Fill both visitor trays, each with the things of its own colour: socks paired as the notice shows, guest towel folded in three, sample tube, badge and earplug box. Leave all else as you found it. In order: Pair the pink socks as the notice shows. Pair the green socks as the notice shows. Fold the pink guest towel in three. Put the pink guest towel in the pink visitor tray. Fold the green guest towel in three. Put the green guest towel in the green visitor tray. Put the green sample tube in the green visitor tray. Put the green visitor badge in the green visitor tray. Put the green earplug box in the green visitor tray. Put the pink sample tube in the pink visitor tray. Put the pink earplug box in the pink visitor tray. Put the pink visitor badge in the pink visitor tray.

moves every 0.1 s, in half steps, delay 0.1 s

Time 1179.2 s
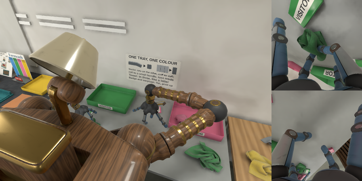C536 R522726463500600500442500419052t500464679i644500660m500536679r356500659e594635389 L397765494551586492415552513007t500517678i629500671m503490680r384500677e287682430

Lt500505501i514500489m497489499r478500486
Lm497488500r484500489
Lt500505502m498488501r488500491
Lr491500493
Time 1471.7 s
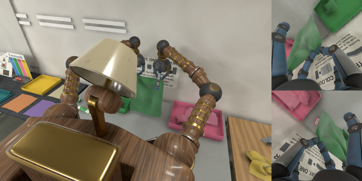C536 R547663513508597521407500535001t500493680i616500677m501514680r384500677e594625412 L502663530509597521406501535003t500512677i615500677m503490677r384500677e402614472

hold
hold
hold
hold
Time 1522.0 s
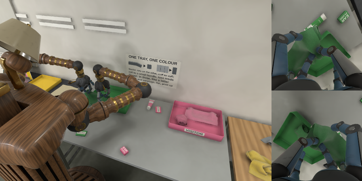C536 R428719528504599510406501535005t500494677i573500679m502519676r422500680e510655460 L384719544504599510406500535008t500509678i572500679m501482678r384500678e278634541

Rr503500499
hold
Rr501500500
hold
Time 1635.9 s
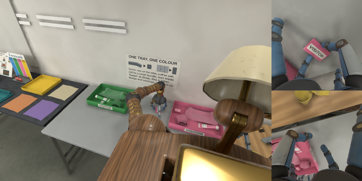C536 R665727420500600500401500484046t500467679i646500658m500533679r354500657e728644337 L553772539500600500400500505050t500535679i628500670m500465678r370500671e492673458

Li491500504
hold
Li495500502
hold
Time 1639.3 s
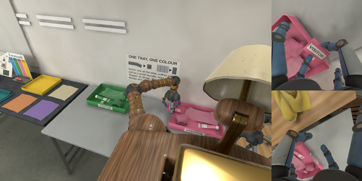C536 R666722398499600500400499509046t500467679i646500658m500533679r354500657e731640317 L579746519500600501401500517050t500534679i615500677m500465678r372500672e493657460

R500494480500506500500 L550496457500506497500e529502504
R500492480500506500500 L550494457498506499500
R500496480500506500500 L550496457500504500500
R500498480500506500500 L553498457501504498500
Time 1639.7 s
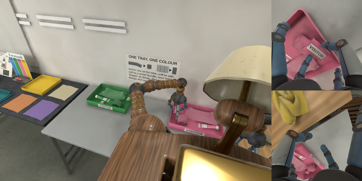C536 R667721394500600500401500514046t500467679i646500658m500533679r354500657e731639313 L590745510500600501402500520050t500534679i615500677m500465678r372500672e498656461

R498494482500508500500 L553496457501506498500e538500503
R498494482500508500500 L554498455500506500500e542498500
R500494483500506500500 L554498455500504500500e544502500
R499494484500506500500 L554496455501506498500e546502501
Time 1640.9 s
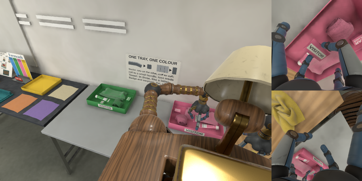C536 R667719383500600500404500529046t500467679i646500658m500533679r354500657e731638302 L627745482501600503405500531050t500534679i615500677m500465678r372500672e524656460

R497498483500504500500 L553506457501504498500e557506489
R497496483500504500500 L556510454501504498500e561506487
R497496483500504500500 L549516459501504498500
R496496485 L541522468500504500500
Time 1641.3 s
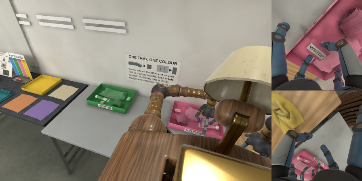C536 R667719379500600500405500532046t500467679i646500658m500533679r354500657e731637298 L640747472501600503406500534050t500534679i615500677m500465678r372500672e535657457

R497496488500502500500 L524528480
R497496490500504500500 L510532490
R497496493 L501530496
R496498495498502499500 L500524497
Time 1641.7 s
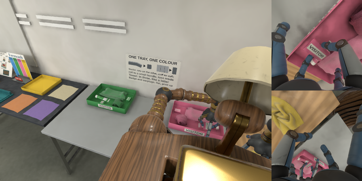C536 R667718377500600500406500534046t500467679i646500658m500533679r354500657e731637295 L645754469500600503406499535050t500534679i615500677m500465678r372500672e542662455

L498512499
R497498498500500500500
L497498498501500498500
hold
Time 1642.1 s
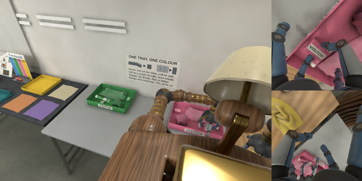C536 R667718376500600500406500535046t500467679i646500658m500533679r354500657e731637295 L645757469501600503406500535050t500534679i615500677m500465678r372500672e543664455

R498498499
hold
hold
R496498499
hold
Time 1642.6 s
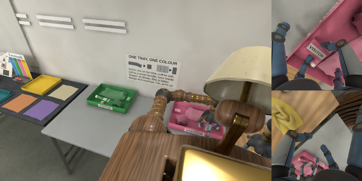C536 R667718376500600500406500535046t500467679i646500658m500533679r354500657e731637295 L645757469501600503406500535050t500534679i615500677m500465678r372500672e542664455

R496498499 L496500499
Le508494499
Re500494503
L498496499
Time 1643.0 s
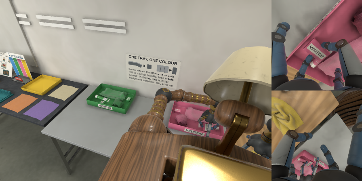C536 R667718377500600500406500535046t500467679i646500658m500533679r354500657e731637295 L645757469501600503406500535050t500534679i615500677m500465678r372500672e542663455

L498498499
L500504497
L501510496
L502518494
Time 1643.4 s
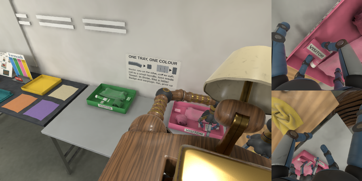C536 R667718377500600500406500535046t500467679i646500658m500533679r354500657e731636295 L645758468501600503406500535050t500534679i615500677m500465678r372500672e543663455

L502522494
L502522494
L501522496
L500522497
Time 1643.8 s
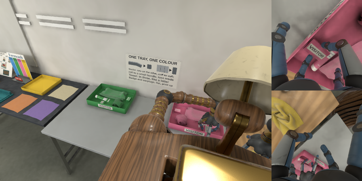C536 R667718377500600500406500535046t500467679i646500658m500533679r354500657e731636295 L646763467501600503406500535050t500534679i615500677m500465678r372500672e544666454

L498518499
L497512498
L497506498
hold
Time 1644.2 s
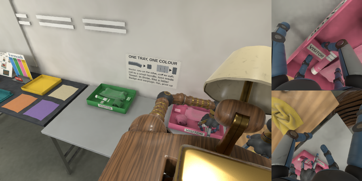C536 R667718377500600500406500535046t500467679i646500658m500533679r354500657e731636295 L646767467501600503406500535050t500534679i615500677m500465678r372500672e545669453

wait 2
L498498499
L498500499
L498502499
L498504499
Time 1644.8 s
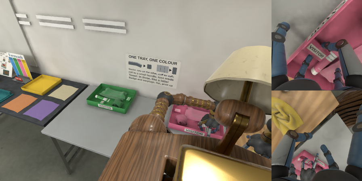C536 R667718377500600500406500535046t500467679i646500658m500533679r354500657e731636295 L646767467501600503406500535050t500534679i615500677m500465678r372500672e545669453

L497506498
L497506498
L497506500499500502500
L498506499
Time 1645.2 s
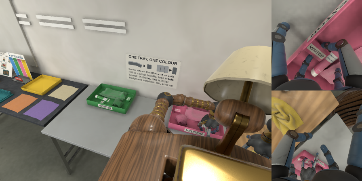C536 R667718377500600500406500535046t500467679i646500658m500533679r354500657e731636295 L646769467501600503406500535050t500534679i615500677m500465678r372500672e545670453

L497504498
L497502498
L498502499
L498500499
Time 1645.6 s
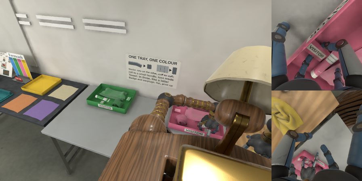C536 R667718377500600500406500535046t500467679i646500658m500533679r354500657e731636295 L646770467500600503406499535050t500534679i615500677m500465678r372500672e546671452

hold
hold
L497498498498500499500t500507500i525500485m500493500r483500486
Lt500511500i530500481m500490500r481501484
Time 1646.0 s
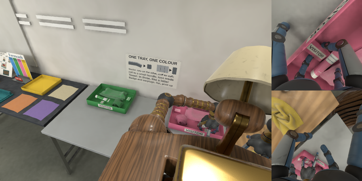C536 R667718377500600500406500535046t500467679i646500658m500533679r354500657e731636295 L646770467500600503406499535050t500534679i616500677m500465679r372500672e546671452

Lt500512500i524500485m500489500r482501485
L498498499t500506500i513500490m500494500r492500493
Lt500499500m500499500r497500497
Lr497500497
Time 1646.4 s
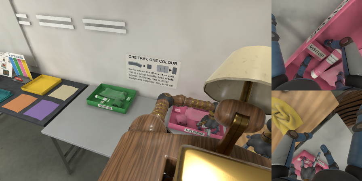C536 R667718377500600500406500535046t500467679i646500658m500533679r354500657e731636295 L646771467501600502406500535071t500546679i644500659m500455678r359500662e546672452

Li501500499m500502500r497500497
Lr497500497
hold
Lr496500496
Lr494500495
hold
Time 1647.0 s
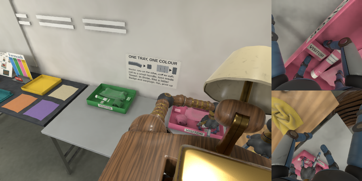C536 R667718377500600500406500535046t500467679i646500658m500533679r354500657e731636295 L646771467501600502406500535066t500543679i646500657m500457678r364500666e546672452

hold
hold
Lr495500496
hold
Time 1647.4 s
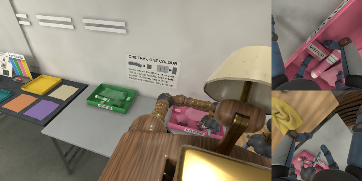C536 R667718377500600500406500535046t500467679i646500658m500533679r354500657e731636295 L646771467501600502406500535066t500543679i646500657m500457678r360500663e546672452

Lr495500496
Lr495500496
hold
L498490499t500506500m500493500
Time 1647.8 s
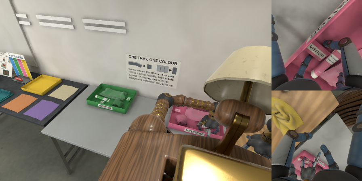C536 R667718377500600500406500535046t500467679i646500658m500533679r354500657e731636295 L646771467501600502406500535066t500543679i646500657m500457678r355500659e546672452

L498478499t500512500m500488500
L496462499t500517500m500483500e498478503
L494450498t500518500m500482500e501470506
L492440501t500516500m500483500e495468506
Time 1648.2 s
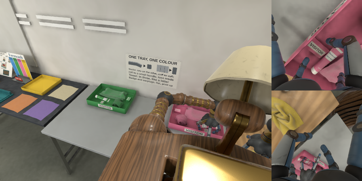C536 R667718377500600500406500535046t500467679i646500658m500533679r354500657e731636295 L646765467501600502406500535093t500557679i646500657m500445678r356500659e545669453

L486434499e484470508
L476434502e480468510
L468440504e470470511
L460442508497500500500e465472511
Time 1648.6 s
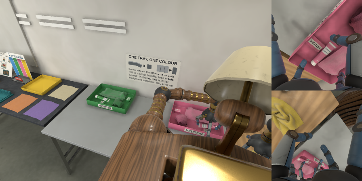C536 R667718377500600500406500535046t500467679i646500658m500533679r354500657e731636295 L643751468501600503406500535119t500569679i646500657m500431678r356500659e540661456

L455444507e467472511
L454446506
L451450506498500503500
L447456509
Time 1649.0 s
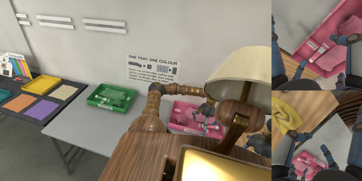C536 R667718377500600500406500535046t500467679i646500658m500533679r354500657e731636295 L633739469501600502406500535119t500569679i646500657m500431678r356500659e530654459

L443460508497500500500e455478507
L437464509
L437466509
L437470509
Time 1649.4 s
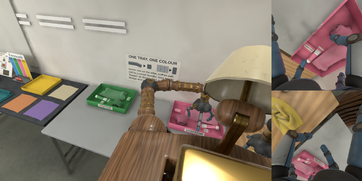C536 R667718377500600500406500535046t500467679i646500658m500533679r354500657e731636295 L620731472501600501406500535119t500569679i646500657m500431678r356500659e518648460

L437468509e450482501
L435468508e447478499
L437468509e448482497
L437470509e449484495
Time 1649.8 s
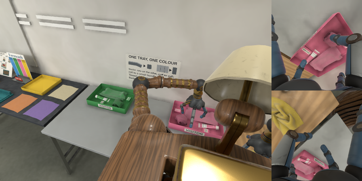C536 R667718377500600500406500535046t500467679i646500658m500533679r354500657e731636295 L607724474501600501406500535119t500569679i646500657m500431678r356500659e504644461

L437468509e450482494
L437470509
L435470508
L441470507
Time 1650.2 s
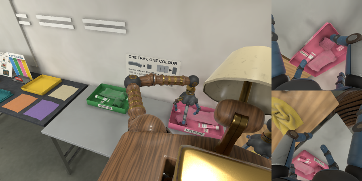C536 R667718377500600500406500535046t500467679i646500658m500533679r354500657e731636295 L593717476501600501406500535119t500569679i646500657m500431678r356500659e491640459

L449474505e463484490
L459480505
L469486505
L480490500
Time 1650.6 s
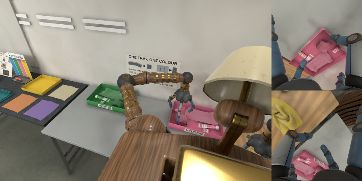C536 R667718377500600500406500535046t500467679i646500658m500533679r354500657e731636295 L583712478501600501406500535119t500569679i646500657m500431678r356500659e481637457

L491494499
hold
hold
Rt500497500m500503500 L492498497500496500500t500503500m500497500
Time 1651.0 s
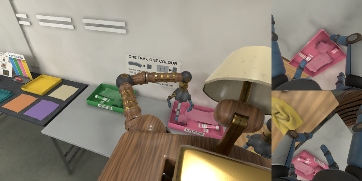C536 R667718377500600500406500535046t500467679i646500658m500533679r354500657e731636295 L582711478500600500406500535119t500569679i646500657m500431678r356500659e479636456

Rt500492500m500509500 L487498498500494500500t500508500m500492500
R497496498t500486500m500514500 L480496498500492500500t500514500m500486500
R498496499t500483500m500518500 L475494497500490500500t500517500m500483500
R498496499t500482500m500519500 L470492498500488500500t500518500m500481500
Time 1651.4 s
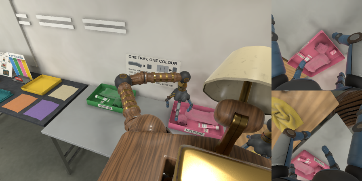C536 R667718377500600500406500535065t500457679i646500658m500542679r354500657e731636295 L579711478500600500405500530139t500580679i646500657m500421679r356500659e477636456

R498496499t500482500m500519500 L467492498500486500500t500516500m500481500
R498496499t500482500m500519500 L465492497500484500500t500517500m500481500e477490491
R500496497t500482500m500519500 L464492496500484500500t500515500m500484500e475490490
R500496497t500482500m500519500 L464492496500484500500e475494490
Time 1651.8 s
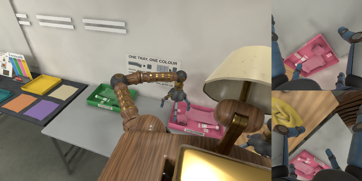C536 R667717377500600500406500535110t500434679i646500658m500564679r354500657e731636295 L572709478500600501402500519185t500602679i646500657m500397679r356500659e471634453

R498496499t500482500m500519500 L465494497500484500500e475496490
R498496499t500482500m500519500 L466494500500484500500t500502500m500499500
R498496499t500483500m500519499 L464494499499484502500
R500496497t500485500m500519499 L465492497499486502500
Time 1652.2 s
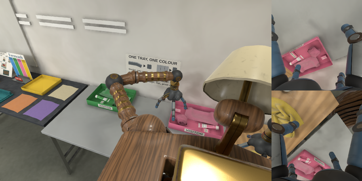C536 R667717376500600500406500535156t500412679i646500658m500587680r354500657e731635294 L564708477500600501400500507196t500610679i646500657m500390679r356500659e464633451

R500496497t500482500m500519500 L466492495500486500500
R500496497t500487500m500514500 L466492495500484500500
R500496497 L464492496500484500500e476490485
R498496499t500497500 L465492497500484500500
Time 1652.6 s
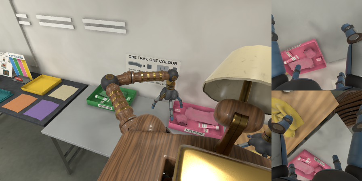C536 R668716376500600500406500535195t500392679i646500658m500609679r354500657e730635294 L557707477500600501400500495196t500610679i646500657m500390679r356500659e458632447

R498496499 L465492497500484500500
R500496497 L465492497500484500500
R501496498 L465492497500484500500
R500496497 L466492495500486500500
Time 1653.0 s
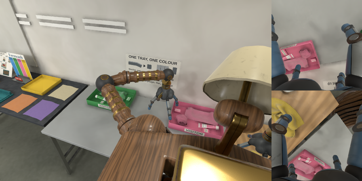C536 R668716376500600500406500535195t500390679i646500658m500610679r354500657e730635294 L549705477500600501402500482196t500610679i646500657m500390679r356500659e451630443

R500496497 L465492497500486500500
L465492497499484502500e479492485
R500496500 L465492497499484502500e480486483
R501496498 L466492495500484500500
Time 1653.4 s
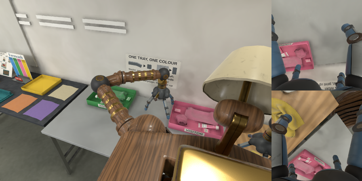C536 R668715376500600500406500535195t500390679i646500658m500610679r354500657e730634293 L542703476499600501404500471196t500610679i646500657m500390679r356500659e445629439

L466492495500484500500
R500496497 L465492497500484500500
L465492497500484500500
R500496497 L465492497500486500500
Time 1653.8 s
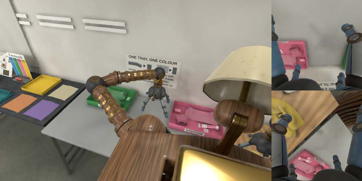C536 R668714376500600500406500535195t500390679i646500658m500610679r354500657e730634293 L535702476500600501409500459196t500610679i646500657m500390679r356500659e440627435

R500496497 L466492495500486500500
R500496497 L466492495500484500500e480492480
L466494495500484500500e484488481
R500496497 L465494497499484502500
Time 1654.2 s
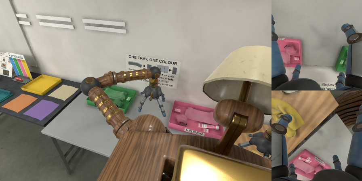C536 R668714376500600500406500535195t500390679i646500658m500610679r354500657e730634293 L527700476500600501415500448196t500610679i646500657m500390679r356500659e434626430

R501496498 L467492498500484500500
R501496498 L467490498500484500500
L466492495500486500500
R500496497 L466492495500486500500
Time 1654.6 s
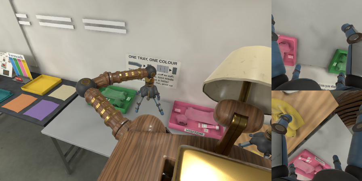C536 R669713376500600500406500535195t500390679i646500658m500610679r354500657e730634292 L520699476500600500422500438196t500610679i646500657m500390679r356500659e430624425

L466492495500484500500
R501496498 L465492497500484500500e487490481
L465492497500484500500
L466492495500484500500
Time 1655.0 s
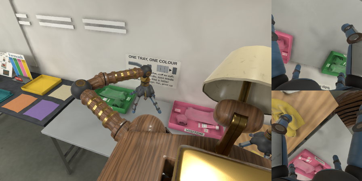C536 R669713376500600500406500535195t500390679i646500658m500610679r354500657e730633292 L512698475500600500430500429196t500610679i646500657m500390679r356500659e425623419

R500496497 L468492497500484500500
L468492497499484502500
R502496497 L466492495499484502500
L466492495500486500500
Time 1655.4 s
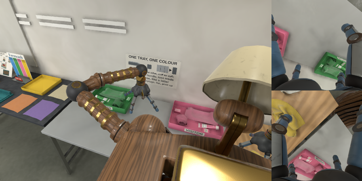C536 R669712376500600500406500535195t500390679i646500658m500610679r354500657e730633292 L505696475499600500439500421196t500610679i646500657m500390679r356500659e421622414

R500496497 L466492495500486500500e488492479
R500496497 L466492495500484500500e489488477
L468492497500484500500
R501498498 L470492498500486500500
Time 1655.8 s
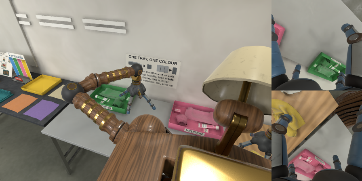C536 R669712376500600500406500535195t500390679i646500658m500610679r354500657e730633291 L497695474500600500449500414196t500610679i646500657m500390679r356500659e418620409

R501496498 L475494497500488500500
L482496497500492500500
L488496496502494501500
hold
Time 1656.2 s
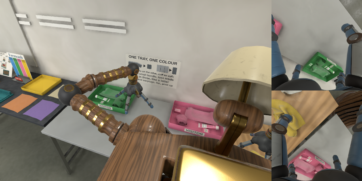C536 R669711376500600500406500535195t500390679i646500658m500610679r354500657e730633291 L493694474500600500456500410196t500610679i646500657m500390679r356500659e415620405

hold
hold
L498498499
hold
hold
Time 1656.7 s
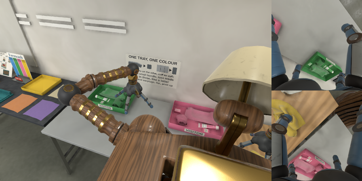C536 R669711376500600500406500535195t500390679i646500658m500610679r354500657e730633291 L492694474499600500457500410196t500610679i646500657m500390679r356500659e415620404

R501498496 L501498496
hold
hold
hold
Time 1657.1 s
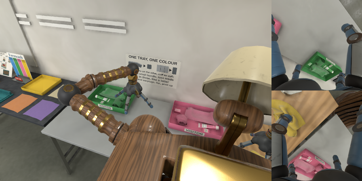C536 R670711376500600500406500535195t500390679i646500658m500610679r354500657e730633291 L492694474499600500457500410196t500610679i646500657m500390679r356500659e415620404

L501500498
hold
hold
hold
hold
